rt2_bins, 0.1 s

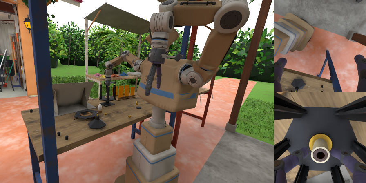R 173 -651 125, 0 -1 -100, 28 96 -1, 40, tips 0 -29 146, 0 28 146. L 315 283 410, 0 0 -100, 82 57 0, 126, tips 0 75 146, 0 -74 147. Base. Camera 640 673 515, -52 -82 -24, -85 52 9

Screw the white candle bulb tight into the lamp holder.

0 128 128 147 128 128 128 172 128 128 128 128 128 128 128 128 128 128 128 128 0 128 128 128 128 128 128 128 128 128
